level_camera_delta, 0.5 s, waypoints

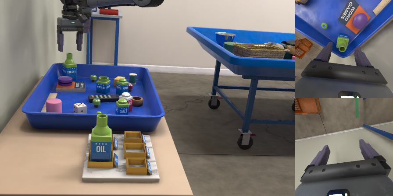R -307 274 1823, 0 100 0, 10 0 -100, 94. L -301 288 1374, -2 100 0, -82 -1 -57, 70. Base. Camera 441, 3 33 94, 100 -8 0

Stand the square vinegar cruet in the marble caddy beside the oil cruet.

R500500500500500500500 L495500512500500500500 B500500501
